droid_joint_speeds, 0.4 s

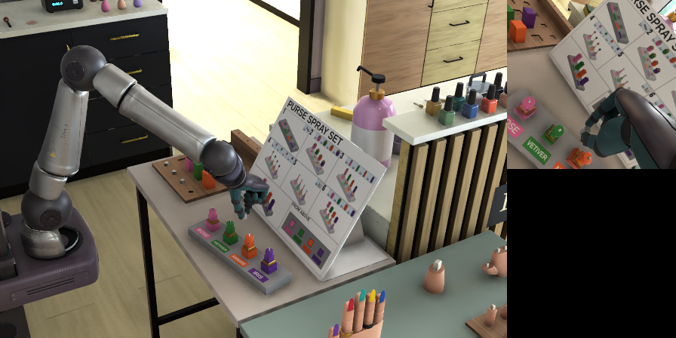R joints 2 22 -39 102 58 57 -94, 499 -163 125, -1 0 -100, 90 43 -1, 2, tips 15 33 124, 16 57 126, 7 44 67, -10 41 59, -21 40 54. Torso joints 557. Base. Camera -84 -1344 1033, 39 76 -51, 89 -45 1

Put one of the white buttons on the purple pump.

[0.49, 0.38, 0.00, -0.52, 0.12, 0.41, -0.17, 1.00, 0.000, 0.000, 0.000, 0.000, 0.000, 0.000, 0.000, 0.000, 0.000, 0.000, 0.000, 0.000, 0.000, 0.000, 0.000, 0.002, 0.000, 0.000, 0.000]
